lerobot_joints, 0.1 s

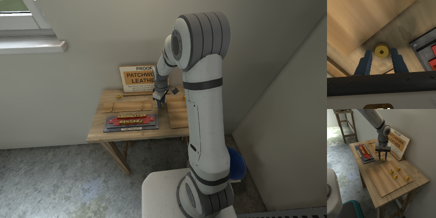R joints -11 26 112 0 42 -46, 540 93 833, 1 0 -100, -84 54 0, 38. Torso joints 391. Camera 0 141 1419, 64 -7 -76, -11 -99 0
{"j1.pos": -11.0, "j2.pos": 26.1, "j3.pos": 111.5, "j4.pos": 0.0, "j5.pos": 41.9, "j6.pos": -46.2, "grip.pos": 34, "t1.pos": 391.4}

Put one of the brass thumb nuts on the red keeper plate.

{"j1.pos": -11.1, "j2.pos": 27.6, "j3.pos": 112.0, "j4.pos": 0.0, "j5.pos": 39.9, "j6.pos": -46.1, "grip.pos": 34, "t1.pos": 391.4}
